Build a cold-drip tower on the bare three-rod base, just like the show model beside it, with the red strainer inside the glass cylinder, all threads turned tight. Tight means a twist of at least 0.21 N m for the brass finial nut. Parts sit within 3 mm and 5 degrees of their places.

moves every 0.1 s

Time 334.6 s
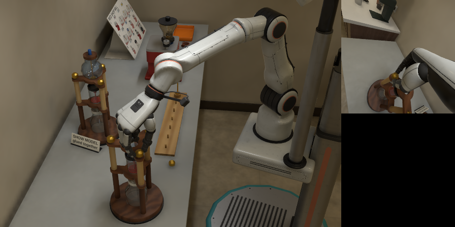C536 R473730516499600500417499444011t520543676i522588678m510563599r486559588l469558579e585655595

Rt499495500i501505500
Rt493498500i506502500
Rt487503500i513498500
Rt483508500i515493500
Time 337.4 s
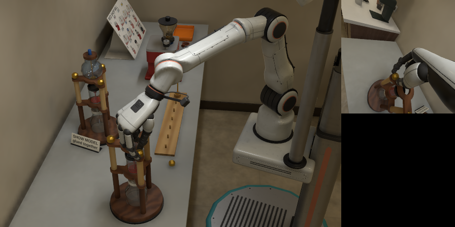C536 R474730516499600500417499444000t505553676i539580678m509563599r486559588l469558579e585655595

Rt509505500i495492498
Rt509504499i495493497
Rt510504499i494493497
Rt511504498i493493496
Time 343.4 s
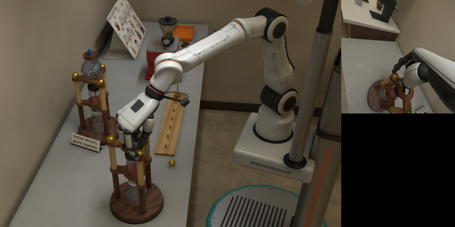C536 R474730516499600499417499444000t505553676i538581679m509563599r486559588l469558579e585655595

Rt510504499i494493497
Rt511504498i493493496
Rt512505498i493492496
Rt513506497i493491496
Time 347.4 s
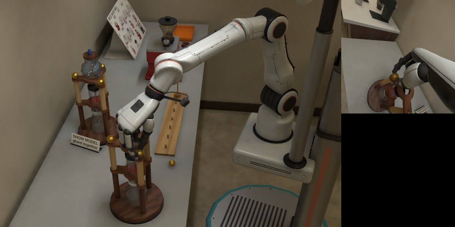C536 R474730516499600499417499444000t507552676i536582679m509563599r486559588l469558579e585655595

Rt511505498i493493496
Rt512505497i493492496
Rt512506497i493491496
Rt512508498i494491497
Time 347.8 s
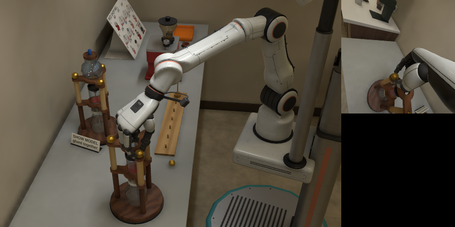C536 R473730516499600499417499444007t515546676i527586678m509563599r486559588l469558579e585655595

Rt511509498i496490497
Ri498490497
Rt503497500i498503500
Rt502494500i499505500
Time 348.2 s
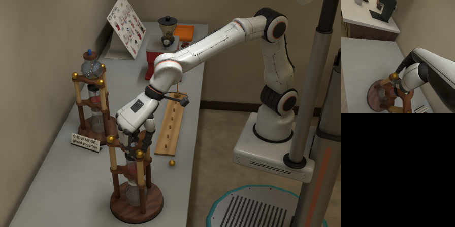C536 R473730516499600499417499444011t520543676i522588678m510563599r486559588l469558579e585655595

Rt499495500i501505500
Rt492499500i507502500
Rt485504500i514497500
Rt484508500i516492500
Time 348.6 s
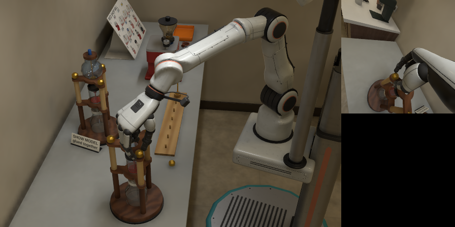C536 R474730516499600500417499444013t508542677i534589678m509563599r486559588l469558579e585655595

Rt489509500i510491500
Rt498510499i502491499
Rt506511499i496490498
Rt509511499i493488497
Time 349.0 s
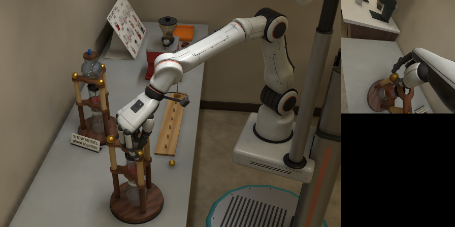C536 R474730516499600499417499444000t504554676i539581678m509563599r486559588l469558579e585655595

Rt509505500i494491498
Rt509504499i495492497
Rt510504499i495492496
Rt511504498i494492496
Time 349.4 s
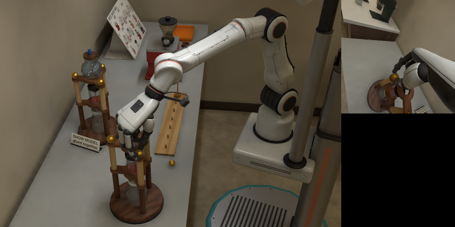C536 R473730516499600499417499444001t508551676i536583679m509563599r486559588l469558579e585655595

Rt512505498i493492496
Rt512506497i492492496
Rt512508497i493491496
Rt510509497i494490497
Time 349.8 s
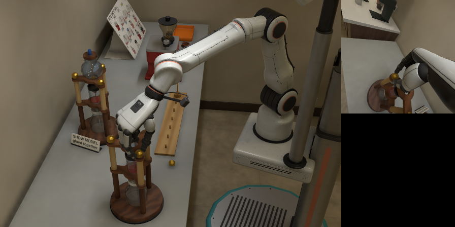C536 R473731516499600499417499444008t517545676i526586678m509563599r486559588l469558579e585655595

Rt509510497
Rt503498500i498501500
Rt501496500i499505500
Rt500495500i500505500
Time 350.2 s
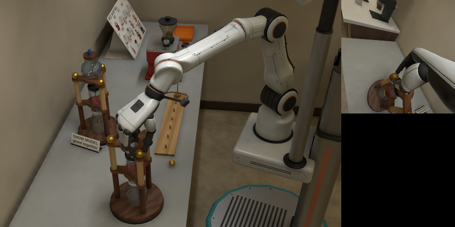C536 R474730516499600499417499444013t520542676i522590678m510563599r486559588l469558579e585655595

Rt495498500i505503500
R501500501t488502500i512498500
Rt483507500i515494500
Rt486509500i513492500
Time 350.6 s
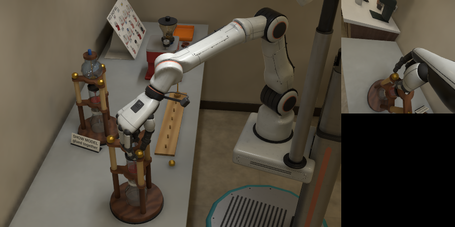C536 R474730516499600500417499444010t505544676i537587678m509563599r486559588l469558579e585655595

Rt494509499i505492499
Rt504510499i498490498
Rt509511499i494489497
Rt510506500
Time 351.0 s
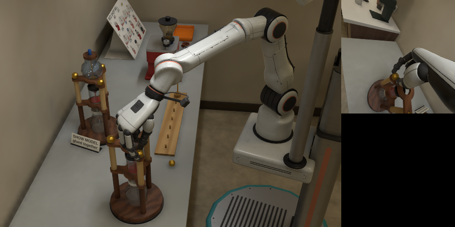C536 R474730516499600500417499444000t505553676i538581678m509563599r486559588l469558579e585655594

Ri495492498
Rt509504499i495493497
Rt510504499i494493497
Rt511505498i493493496
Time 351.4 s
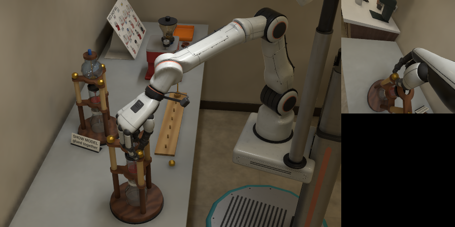C536 R474730516499600499417499444002t509550676i534583678m509563599r486559588l469558579e585655595

Rt512505498i493493497
Rt513507498i493492497
Rt512508497i494491497
Rt510510497i495490497
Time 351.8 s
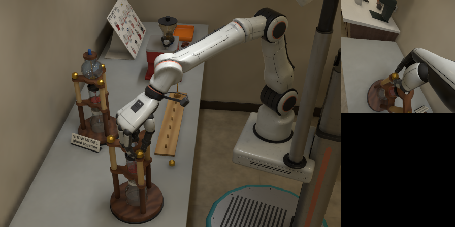C536 R473731516499600500417499444008t518545676i525586678m509563599r486559588l469558579e585655595

Rt504499500i496501500
Rt502497500i498504500
Rt501495500i500505500
Rt498496500i503504500
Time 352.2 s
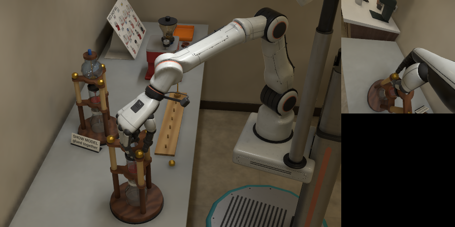C536 R474730516499600499417499444015t520541676i522591678m510563599r486559588l469558579e585655595

Rt491500500i509500500
Rt484505500i514495500
Rt484509500i515492500
Rt491509499i509492499
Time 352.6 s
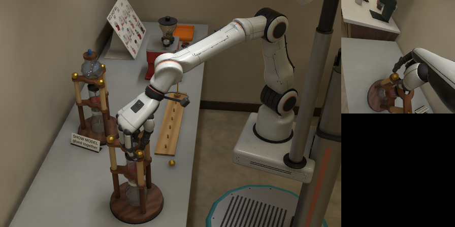C536 R474730516499600500417499444007t503546677i540585678m509563599r486559588l469558579e585655595

Rt501510499i501491498
Rt507511499i495489498
Rt509510499i493488497
Rt508505500i494491498
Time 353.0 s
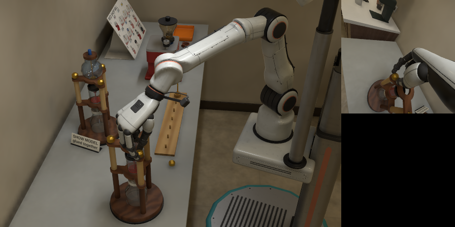C536 R474730516499600499417499444000t505553676i538581679m509563599r486559588l469558579e585655595

Rt509504500i495492497
Rt510504499i494493497
Rt511504498i493493496
Rt512505498i492492496
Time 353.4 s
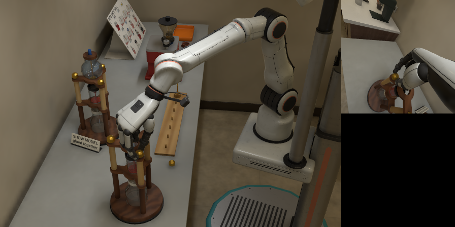C536 R474730516499600499417499444003t508550676i534584679m509563599r486559588l469558579e585655595

Rt512506497i493491496
Rt512508497i494490496
Rt511510497i496490497
Ri497490497
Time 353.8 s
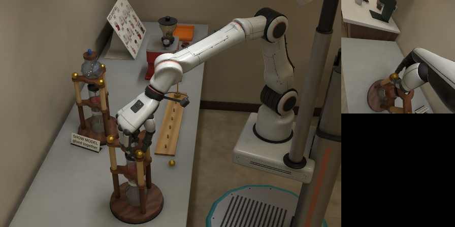C536 R473731516499600499417499444009t520545676i523587678m509563599r486559588l469558579e585655595

Rt502498500i498502500
Rt500495500i499505500
Rt499495500i501505500
Rt493498500i506502500
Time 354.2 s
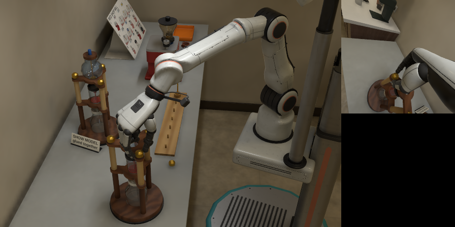C536 R474730516499600499417499444016t520540676i523591678m510563599r486559588l469558579e585654595

Rt487503500i513497500
Rt483508500i515493500
Rt488510500i512491500
Rt497509499i504492499
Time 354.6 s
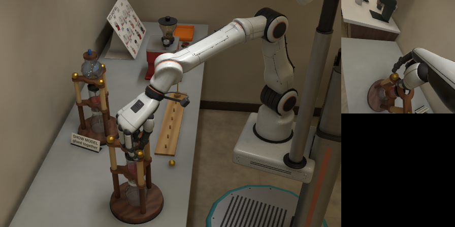C536 R474730516499600500417499444004t502548677i541583678m509563599r486559588l469558579e585655595

Rt505510499i497490498
Rt509511499i494489497
Rt508505500i494491498
Rt509504499i495492497
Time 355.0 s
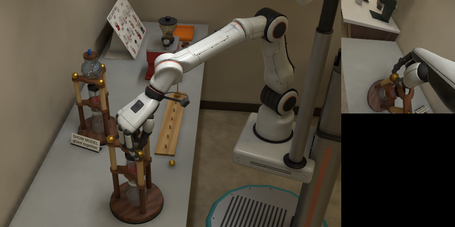C536 R474730516499600499417499444000t506553676i538581679m509563599r486559588l469558579e585655595

Rt509504499i494493497
Rt510505498i494493496
Rt511505498i493493496
Rt512506498i493492497
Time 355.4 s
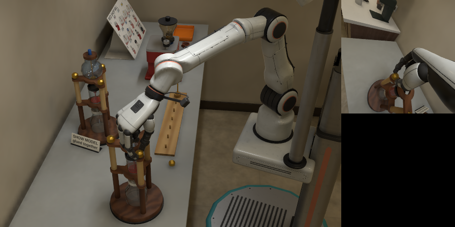C536 R474731516499600500417499444005t511548676i531585678m509563599r486559588l469558579e585655595

Rt512507498i493491497
Rt511509497i494491497
Rt510510497
Rt504499500i497501500
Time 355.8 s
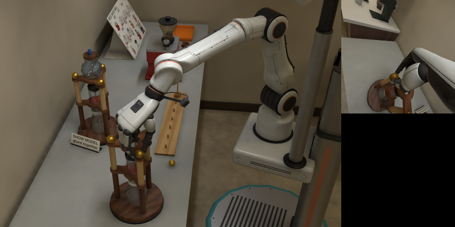C536 R473731516499600500417499444009t520545676i523587678m509563599r486559588l469558579e585655595

Rt502496500i499504500
Rt501495500i500505500
Rt497497500i504503500
Rt489501500i510500500
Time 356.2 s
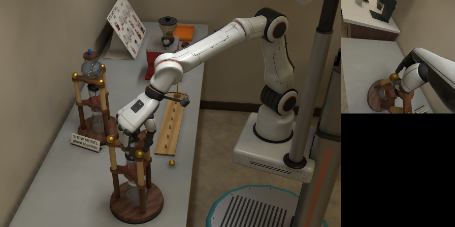C536 R474730516499600500417499444016t519540677i525591678m509563599r486559588l469558579e585655595

Rt484506500i515495500
Rt485509500i514492500
Rt492509499i507491499
Rt501510499i499490498
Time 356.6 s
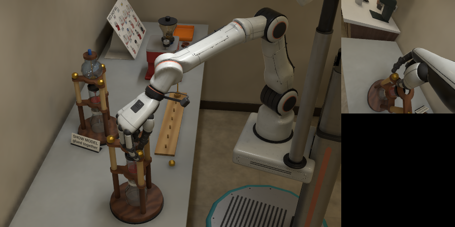C536 R474730516499600500417499444002t502550676i541582678m509563599r486559588l469558579e585655595

Rt508511499i494489498
Rt509510499i494489497
Rt509505500i495492498
Ri494492497
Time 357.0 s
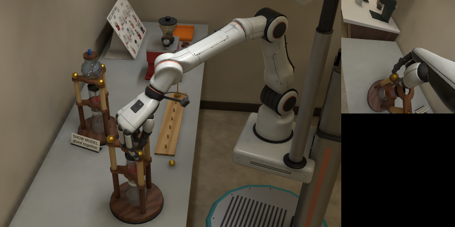C536 R474730516499600499417499444000t506553676i538582679m509563599r486559588l469558579e585655595

Rt510503499i493493497
Rt511504498i493493496
Rt512505498i493492496
Rt513506497i494491496
